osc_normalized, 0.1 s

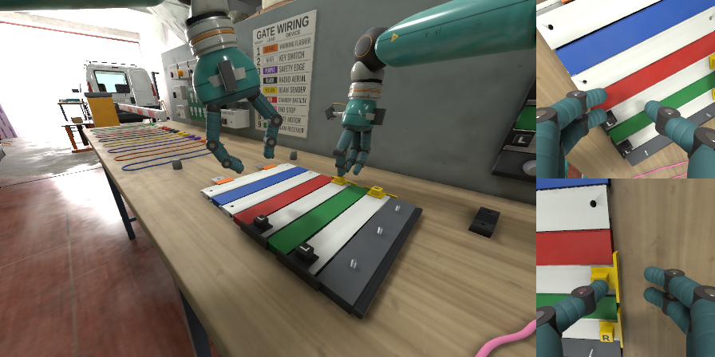R 610 -183 900, -7 8 -99, 67 -73 -11, 35, tips 0 -26 144, 12 26 147, -12 26 146. L 500 26 965, 7 -27 -96, 26 -93 28, 37, tips 0 28 146, 12 -26 146, -12 -27 147. Base. Head 0 24. Camera 198 0 1057, 92 0 -40, 0 -100 0

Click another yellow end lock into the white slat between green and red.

[0.000, 0.000, 0.055, 0.000, 0.000, 0.000, 0.40, 0.000, 0.000, 0.000, 0.000, 0.000, 0.000, 0.000, 0.000, 0.000, 0.000, -0.064, -0.001, 0.000, 0.000, 0.000, 0.40, 0.000, 0.000, 0.000, 0.000, 0.000, 0.000, 0.000, 0.000, 0.000, 0.000, 0.000, 0.000, 0.000, 0.000]
